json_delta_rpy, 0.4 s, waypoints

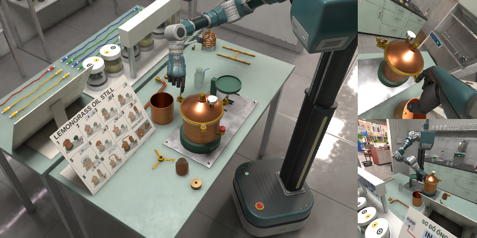R 518 -119 222, -1 -1 -100, 15 99 -1, 37, tips 15 8 125, 18 77 126, 6 43 74, -10 40 66, -21 39 60. Base. Camera 744 1029 1250, -13 -68 -73, -98 20 -1

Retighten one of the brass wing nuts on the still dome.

{"arm": {"position": {"x": -0.8, "y": 6.3, "z": 0.0}, "rotation": {"roll": 0.0, "pitch": -0.1, "yaw": 0.0}, "grip": 0.46, "thumb": {"thumb_x": 0.1, "thumb_y": -0.1, "thumb_z": 0.0}, "index": {"index_x": -3.8, "index_y": 13.3, "index_z": -0.9}, "middle": {"middle_x": 0.5, "middle_y": 0.0, "middle_z": -0.5}, "ring": {"ring_x": -0.1, "ring_y": 0.2, "ring_z": -0.5}, "little": {"little_x": 0.3, "little_y": -0.1, "little_z": 0.1}}, "base": {"forward": -0.1, "left": 0.0, "turn_left": 0.0}}
